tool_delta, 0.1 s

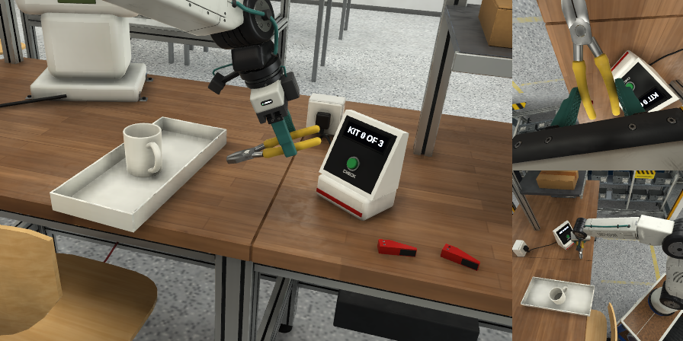R 75 372 816, 40 91 9, 5 -12 99, 54. Camera 551, 2 47 88, 100 -5 0

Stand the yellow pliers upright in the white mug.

R520524465493486492490
